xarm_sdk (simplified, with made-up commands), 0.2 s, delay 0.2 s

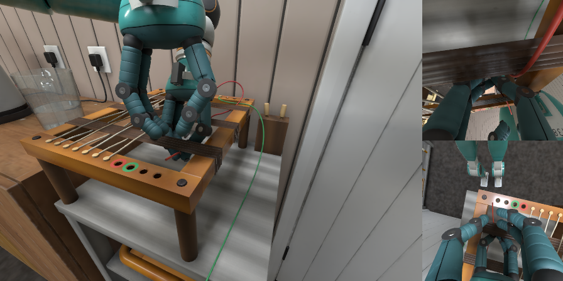R 374 106 189, -29 -9 -95, -10 99 -6, 13, tips 0 -15 145, 12 15 147, -12 15 146. L 432 118 113, -51 1 -86, -28 -95 16, 0, tips 0 6 147, 12 -4 148, -12 -3 147. Base. Head 12 30. Camera 194 19 279, 85 18 -50, 21 -98 0
right.set_servo_cartesian([373.6, 106.1, 189.3, -176.4, -17.5, -175.3])
right.set_gripper_position(85)
right.move_thumb(0.0, -15.1, 145.0)
right.move_index(11.5, 14.6, 147.1)
right.move_middle(-11.5, 14.6, 146.2)
left.set_servo_cartesian([432.2, 118.0, 113.2, 169.5, 29.1, -21.9])
left.set_gripper_position(0)
left.move_thumb(0.0, 5.9, 146.6)
left.move_index(11.5, -3.8, 147.6)
left.move_middle(-11.5, -3.4, 147.4)
base.move(0.0, 0.0, 0.0)
head.move(12.0, 30.0)

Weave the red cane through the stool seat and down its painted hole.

right.set_servo_cartesian([368.0, 103.5, 174.7, -176.1, -19.0, -182.8])
right.move_thumb(0.0, -15.2, 145.0)
right.move_index(11.5, 14.5, 147.1)
right.move_middle(-11.5, 14.7, 146.2)
left.set_servo_cartesian([432.2, 118.0, 113.2, 169.7, 29.1, -21.7])
left.move_thumb(0.0, 0.0, 143.7)
left.move_index(11.5, 2.0, 145.2)
left.move_middle(-11.5, 1.4, 145.1)
